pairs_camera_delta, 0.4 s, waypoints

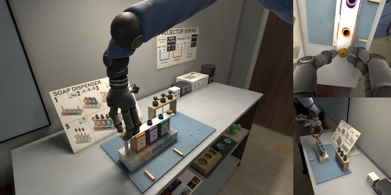R -83 124 569, 3 91 42, 72 27 -64, 27, tips 0 -26 176, 15 24 178, -15 24 178. Base. Camera 1341, -3 -91 -42

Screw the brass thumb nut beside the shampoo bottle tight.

position x=+0 y=+1 z=-1 rotation rx=-1.0 ry=-34.3 rz=-15.6 grip=+1 thumb thumb_x=+0 thumb_y=+0 thumb_z=+0 index index_x=+0 index_y=+0 index_z=+0 middle middle_x=+0 middle_y=+0 middle_z=+0 | base forward=+0 left=+0 turn_left=+0.0
